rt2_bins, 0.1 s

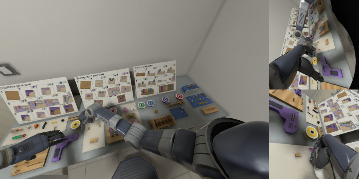R 496 254 4, 2 3 -100, 45 89 3, 4, tips 18 33 106, 18 60 108, 7 44 71, -10 40 63, -21 39 57. L 310 354 179, 27 17 -95, -43 90 4, 96, tips 15 12 123, 21 -106 124, 4 -106 125, -13 -107 122, -28 -104 102. Base. Camera 110 -19 687, 66 -18 -73, -26 -96 0

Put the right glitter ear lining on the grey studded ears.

0 127 126 135 129 126 135 255 128 128 128 128 128 128 128 128 127 128 128 127 128 128 128 128 128 128 128 128 128 0 128 128 128 128 128 128 128 128 128 128 128 128 128 128 128 128 128 128
